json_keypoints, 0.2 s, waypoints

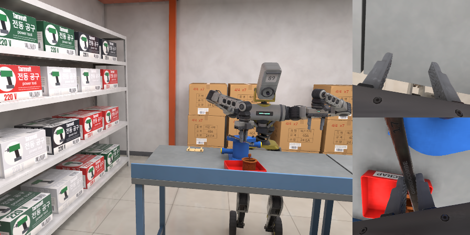R 484 -160 992, 0 0 -100, -59 81 0, 16. L 358 271 1066, 0 0 -100, 7 -100 0, 60. Base. Camera 2009 -240 1384, -96 -21 -17, -22 98 1
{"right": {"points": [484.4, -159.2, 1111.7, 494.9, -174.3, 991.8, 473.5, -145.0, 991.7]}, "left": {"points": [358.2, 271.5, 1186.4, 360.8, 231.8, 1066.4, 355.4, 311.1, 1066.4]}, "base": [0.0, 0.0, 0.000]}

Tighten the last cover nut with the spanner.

{"right": {"points": [480.9, -163.4, 1112.7, 486.8, -172.0, 992.8, 474.8, -155.6, 992.7]}, "left": {"points": [358.0, 271.6, 1186.3, 360.5, 231.8, 1066.3, 355.1, 311.1, 1066.3]}}
